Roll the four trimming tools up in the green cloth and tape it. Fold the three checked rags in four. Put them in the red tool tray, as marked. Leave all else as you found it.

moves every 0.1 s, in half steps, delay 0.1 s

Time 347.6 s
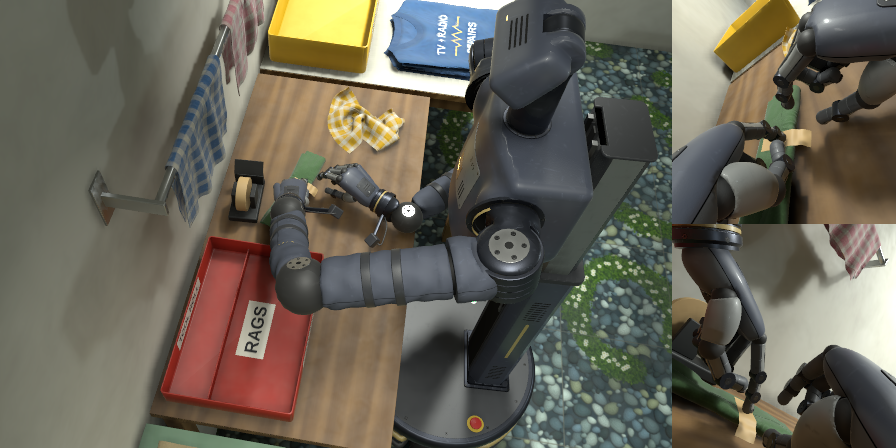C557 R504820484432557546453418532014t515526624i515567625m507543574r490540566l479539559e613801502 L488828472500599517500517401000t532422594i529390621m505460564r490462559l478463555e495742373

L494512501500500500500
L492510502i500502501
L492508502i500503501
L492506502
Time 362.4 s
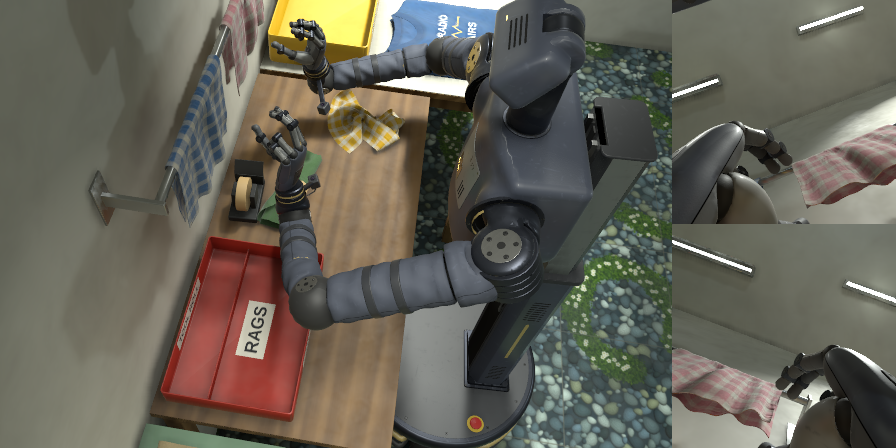C557 R479744530426437475566425493051t515514624i524581625m506579625r490540566l479539559e573777551 L472745468437441550435575508052t515486624i524419625m506419625r490460566l479461559e499757375

R483478508502498512500t500501500i500499500m500499500r499500500l501500500 L483482508503496514500t500499500i500503500m500503500r499500500
R491488504t500505499i500496500m500497499r500500499l500500499 L491490504502498508500t500498500i500502500m500502500r500500499
R496496503500500502500t500499500m501500500r500500501l500500501 L496496501t500501500i500502500m500502500r500500501
R500498500i500498500m500500501
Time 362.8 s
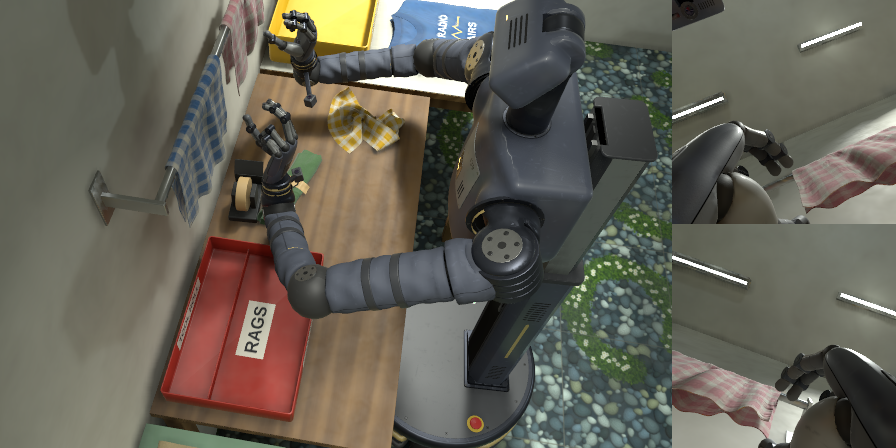C557 R476741531430434473570429493045t515518624i524579625m506577625r490540565l479539559e568777549 L470743469441436549430571508048t515484624i524421625m506421625r490460566l479461559e499756378

hold
Lm500501500
Rm500500499
hold
R500498500 L500498500
R500494498 L496496503
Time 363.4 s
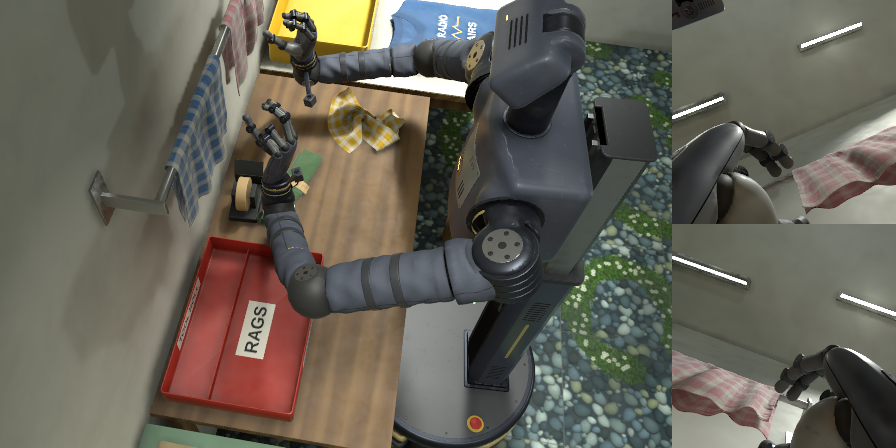C557 R476741531430434473570429493047t515516624i524577625m506578625r490540566l478539560e568777549 L470743469441436549430571508047t515484624i524422625m506422625r490460566l479461560e499756378

R497488496 L493490506
R494480493 L489482508500498500500
R492474491 L484476511
R492470489 L482474514
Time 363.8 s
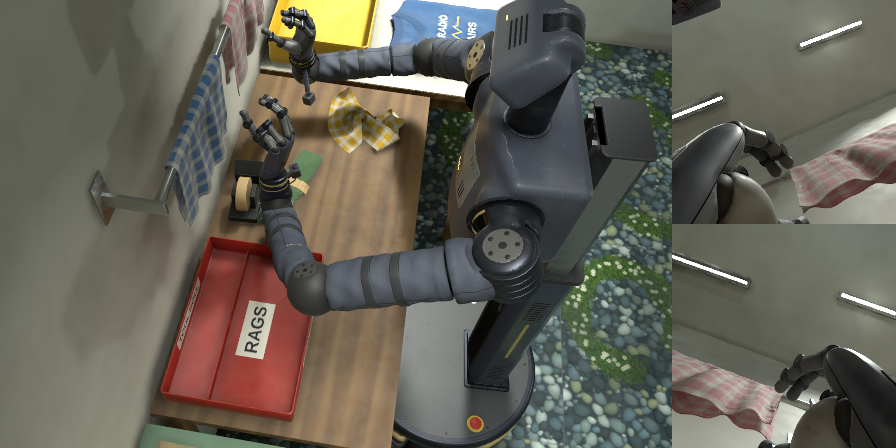C557 R475738530430434473570429493047t515516624i524577625m506578625r490540566l478539560e568776550 L468740471440436548430571507047t515484624i524422625m506422625r490460566l479461560e499755379

R488468490502500500500 L480472514
R485468489 L480472514
R485470489 L483474516
R483474489 L485476515
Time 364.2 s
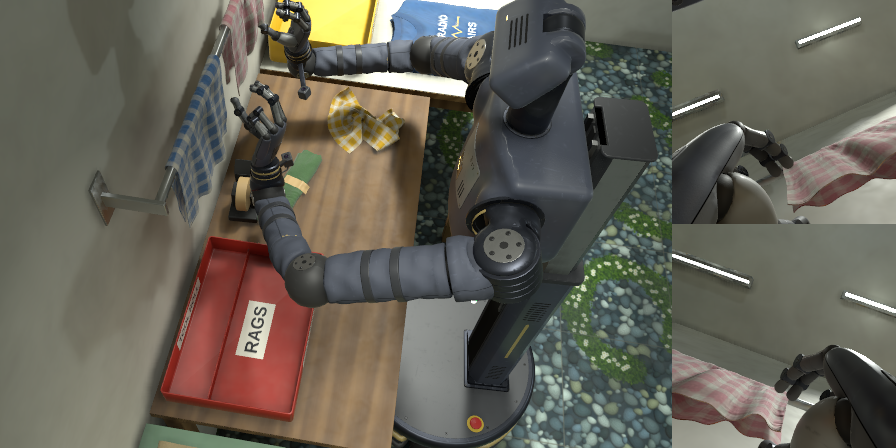C557 R472731528430434473570429492047t515516624i524577625m506578625r490540566l478539560e565775550 L463733475440436548430571507047t515484624i524422625m506422625r490460566l479461560e497751383

R486478493e484492501 L486480513
R489486494e488492502 L489486508
R493492497 L495492505
hold
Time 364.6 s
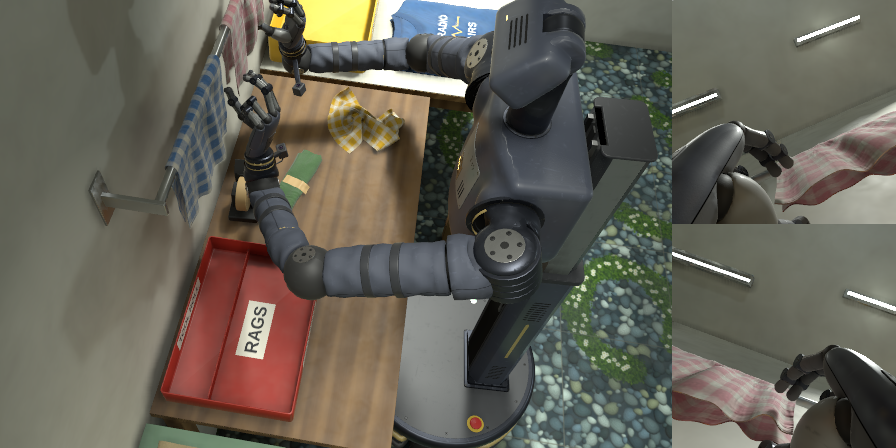C557 R470727527430434473570429492047t515516624i524577625m506578625r490540566l478539560e563773550 L461730477440436548430571507047t515484624i524422625m506422625r490460566l479461560e497750385

hold
hold
hold
Rt500501500 Lt500499500
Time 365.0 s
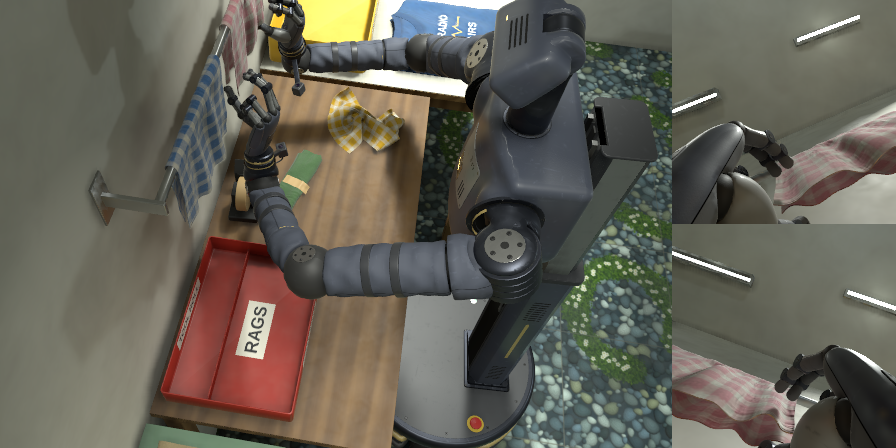C557 R470727527430434473570429492047t515516624i524577625m506578625r490540566l478539560e562773550 L461730477440436548430571507047t515484624i524422625m506422625r490460566l479461560e497750385

Rt500505499i500498500m500498500r500500499l500500499 Lt500495500i500503500m500503500r500500499l500500499
Rt500503500i500497500m500497500r500500499 Lt500499500i500501500m500501500l501500500
Rt500504500i500498500m500498500 Lt500495500i500503500m500503500
Rt500499500r500500501l501500500 Lt500499500i500501500m500501500
Rt500499500r500500501 Li500501500
Rt500502500i500496500m500496500 Li500501500
Rt500504500i500498500m500499500r500500499 Lt500495499i500503499m500502499
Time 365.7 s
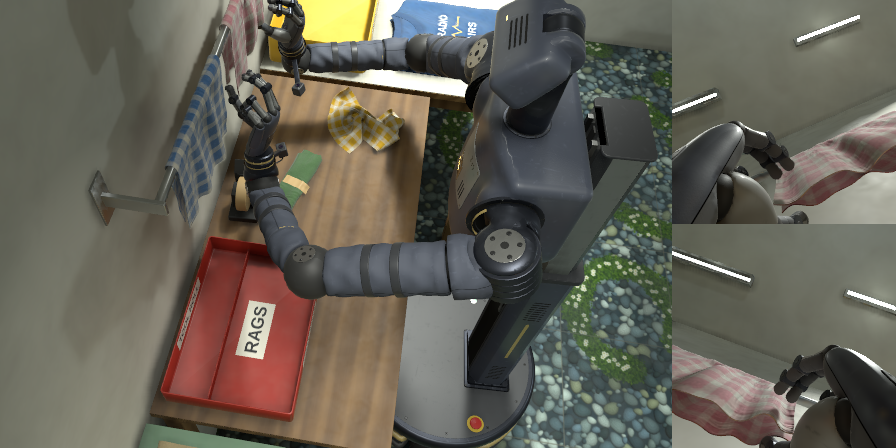C557 R470727527430434473570429492041t515519624i523575625m506575625r490540566l479539559e563773550 L461730477440436548430571507040t515480625i524425625m506425625r490460566l479461559e497750385

Rt500501500r499500500 Lt500499500i500501500m500501500
Rt500501500i500499500m500499500r499500500 Lt500496500i500502500m500502500
Rt500505500i500497500m500497500r500500499l500500499 Lt500501500i500499500m500499500
Rt500499500i501500500m500501500r501500500l500500501 Lt500496500i500502500m500502500
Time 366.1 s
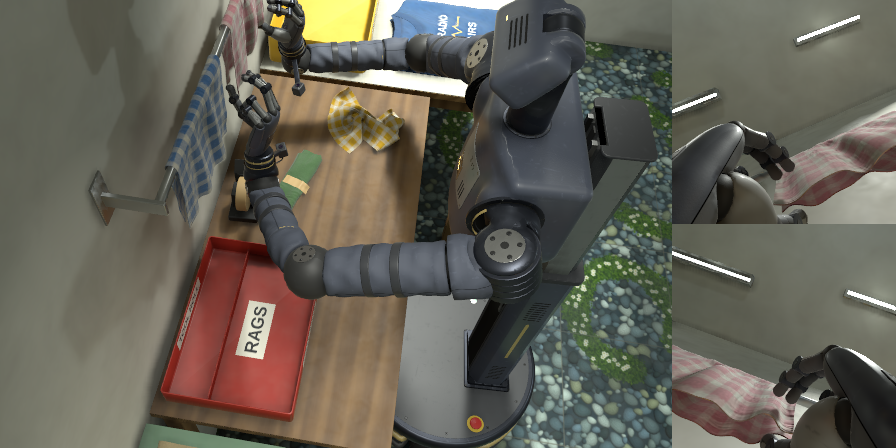C557 R470727527430434473570429492037t515521624i523573625m506574625r490540566l479539559e563773550 L461730477440436548430571507037t515478624i524427625m506426625r490460566l479461559e497750385

Rt500504499i500498500m500499500r500500499l500500499 Lt500498500i500504500m500504500
Rt500502500i500497500m500496500r500500501l500500501
Rt500504500i499498500m500498500r500501500l501500500 Lt500499500i500501500m500501500
Rt500507499i500497499m500497499r500501498l500500498 Lt500494499i500502500m500502500r500500499l500500499
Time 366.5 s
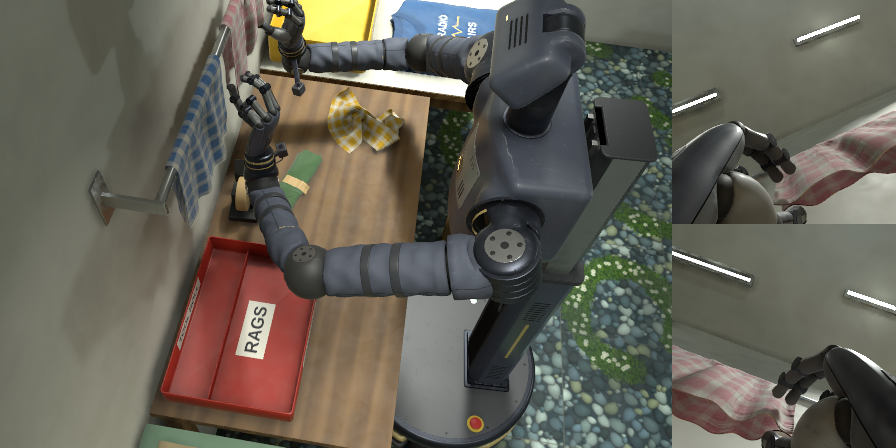C557 R470727527430434473570429492029t515525624i524569625m506570625r490540566l479539559e563773550 L461730477440436548430571507030t515475624i524431625m506430625r490460566l479461559e497750385

Rt500499500i500499500m500501500r500500501l501500500 Lt499500500i500499500m501500500r500500501l499500500
Rt500502500i500498500m500498500r500499500 Lt500497500i500502500m500502500r500500499l500500499
Rt500500501i500498501m500497501r500500501l500500501 Lt500500501i500504500m500504500r500500501l500500501
Lt500498500i500502500m500501500r500499500l501500500
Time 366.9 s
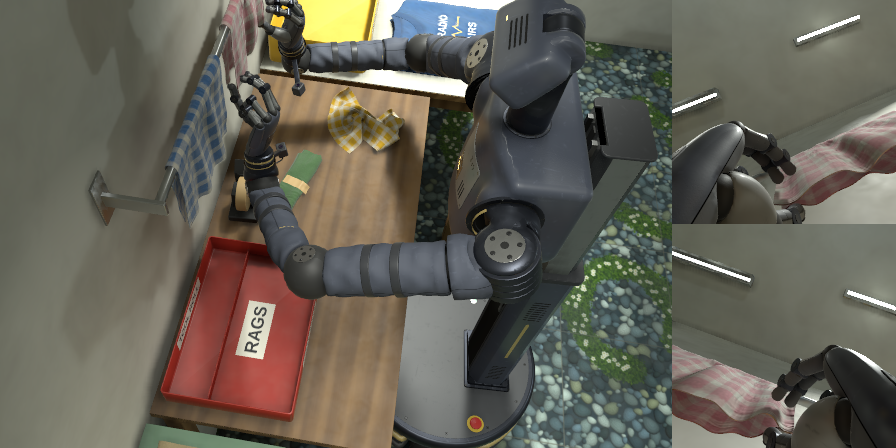C557 R470727527430434473570429492025t515528624i523567625m506569625r490540566l479539559e563773550 L461730477440436548430571507026t515472624i524431625m506431625r490460565l479461559e497750385

Rt500501500i500499500m500499500 Lt499500500m500501500r500500501l500500501
Rt499500500i500499500m500498500 Lt500498499i500501500m500501500
Rt500503500i500496500m500495500 Lt500500501i500501500m500501500
Rt500504499i500497499m500498499 Lt500497500i500505500m500505500
Rt500501500i500498500m500499500 Lt500497500i500501500m500502500r500500499l501500499
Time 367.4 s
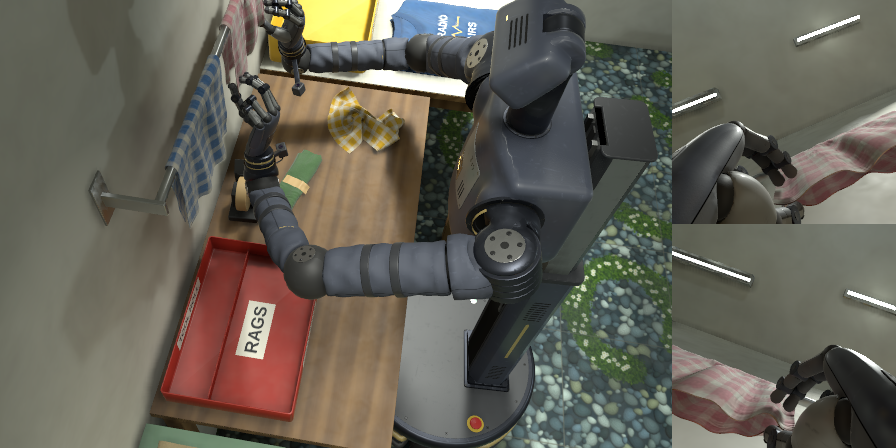C557 R470727527430434473570429492019t515530624i524564626m506564625r490540566l479539559e563773550 L461730477440436548430571507022t515471625i524434625m506434625r490460566l478461560e497750385

Rt500501500i500498500m500499500 Lt500498500l501500500
Rt500505499i500497500m500497500r500500499l500500499 Lt500498500i500501500m500501500
Rt500499500i500499500m500501500r500500501l500500501 Lt501494498i500504499m500503499r500500499l500500499
Rt500499500i500501500m500500501r500500501l500500501 Lt501489497i499506499m500505499r500500497l500500497
Li499505499
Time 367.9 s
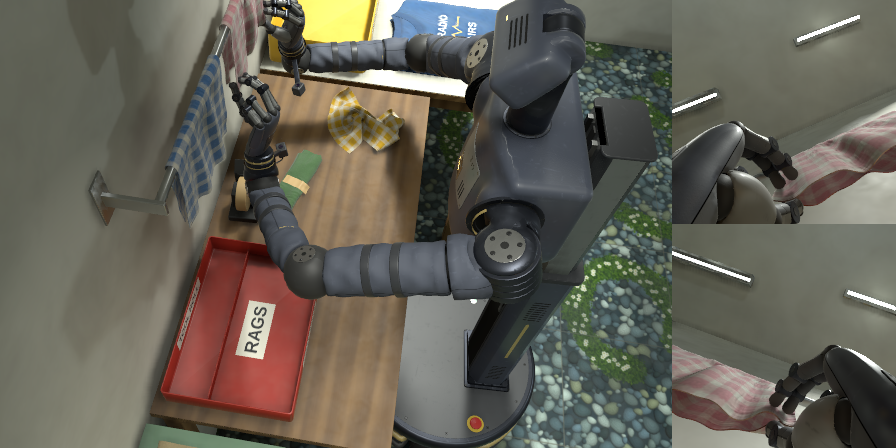C557 R470727527430434473570429492013t515534624i523561625m506562625r490540566l478539559e563773550 L461730477440436548430571507015t515467624i524437625m506437625r490460566l479461559e497750385

Rt500503501i500498500m500496500 Lm500503499r500500497l501499497
Rt500503500m500498499r500500499l501500499 Lt500496499i500503499m500503499r500500497
Rt499500500i500499500l501500500 Ll501499498
Rt500502499i500499499m500498499 Lr500500497l500500498
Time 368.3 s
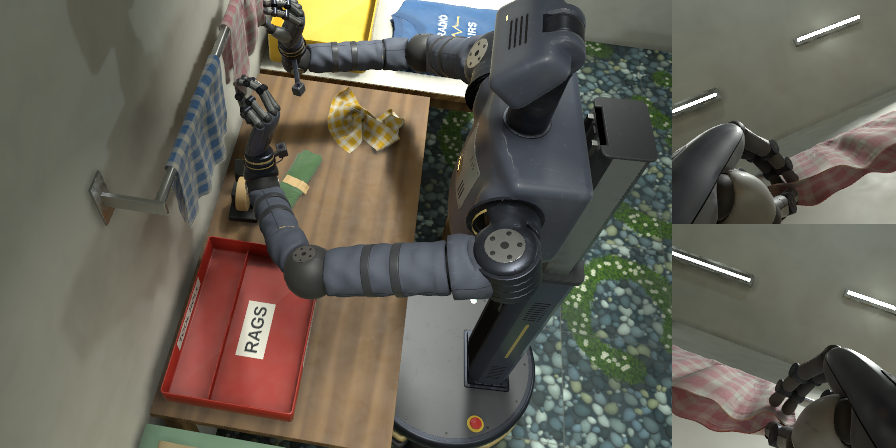C557 R470727527430434473570429492011t515534624i524560625m506561625r490540566l479539560e563773550 L461730477440436548430571507000t516457621i523443624m506443623r490460561l479460555e497750385

Rt500506498i500497499m500496499r500500499l500500499 Li500502500m500501500l500500498
Rt501511497i499495499m500494499r500500497l500500497 Lt500498500r500499497l500500498
Rm500496499 Lm500502500l500499498
Rr500500497l501500497 Lt500497499i500502499
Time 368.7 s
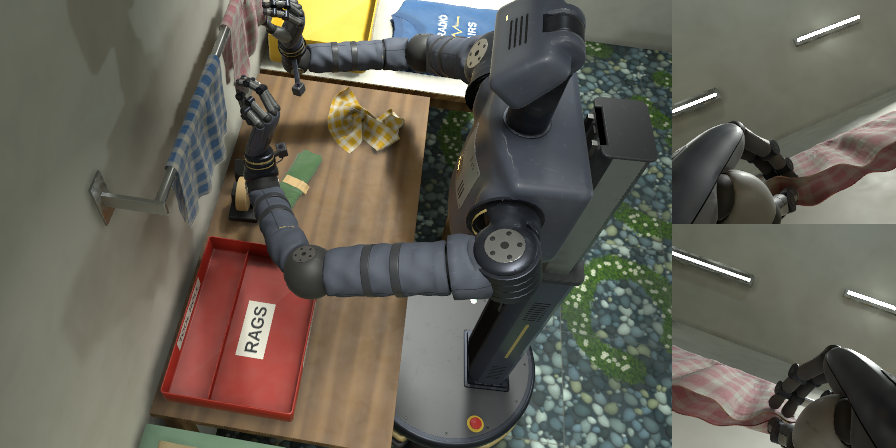C557 R470727527430434473570429492003t515539622i523557624m506557624r490540565l479539558e563773550 L461730477440436548430571507000t516457622i523444624m506443623r490460559l479460553e497750385

Rt500505499i500497499m500498499r500500497 Lt500496499i499503500m500503500r499499499l500499499
Rl501501498 Ll500499499
Rm500497499r500500497l500500498 Li499503499r500499499
Rt501505498i499496499l500500498 Lt500495499i500504499m499503499r500499499
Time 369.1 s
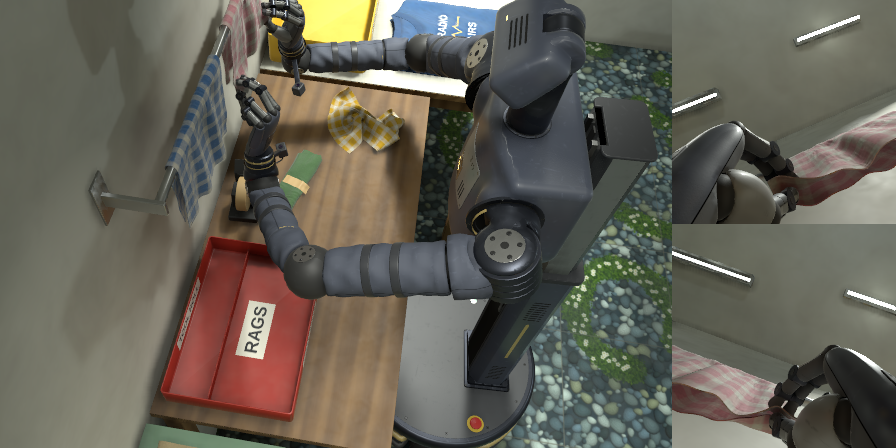C557 R470727527430434473570429492000t515542622i523556625m506556624r490540561l479540555e563773550 L461730477440436548430571507000t516457622i523444625m507444624r490459557l478458551e497750385

Rr500501497l500500498 Lt500494498
Rl500501498 Lr500499499
Li499504499m500504499
Rr499501498l500501499
Rl500501499 Lt500494498
Rr500501499 Lm500503498
